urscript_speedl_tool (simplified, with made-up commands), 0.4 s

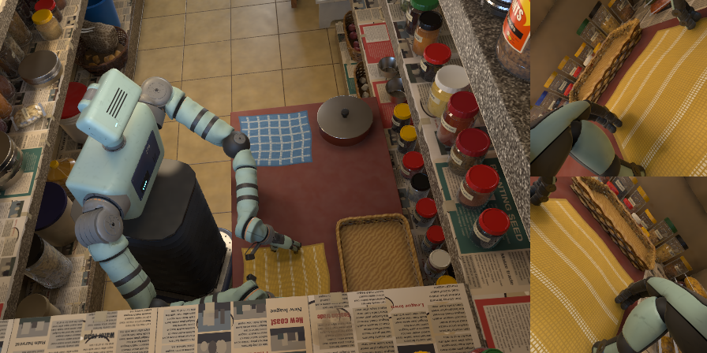R -88 1447 390, 0 100 -7, 100 0 1, 58, tips 13 4 104, 18 75 106, 3 75 105. L -89 1447 593, 1 100 8, -100 1 7, 58, tips 13 -4 105, 17 -74 105, 3 -75 105. Base. Camera 2270, -9 85 52, 99 11 0

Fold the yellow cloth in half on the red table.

right: speedl(in_tool([-0.001, 0.000, 0.018, 0.00, 0.00, 0.00]), a=5)
right: rq_move(72)
right: set_thumb([0.000, 0.000, 0.000])
right: set_index([0.000, 0.000, 0.000])
right: set_middle([0.000, 0.000, 0.000])
left: speedl(in_tool([0.003, -0.002, 0.018, 0.00, 0.03, 0.00]), a=5)
left: rq_move(71)
left: set_thumb([0.000, 0.000, 0.000])
left: set_index([0.000, 0.000, 0.000])
left: set_middle([0.000, 0.000, 0.000])
set_base([0.000, 0.000, 0.000])
